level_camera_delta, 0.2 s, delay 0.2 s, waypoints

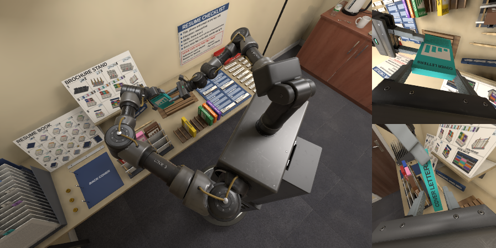R -123 852 666, -86 46 -21, -27 -6 96, 44. L -200 803 638, 23 79 57, -87 43 -24, 95. Base. Camera 1184, -3 87 49, 100 3 0

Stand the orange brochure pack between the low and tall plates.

R590550520501538465486 L490480450496492508490 B500500500
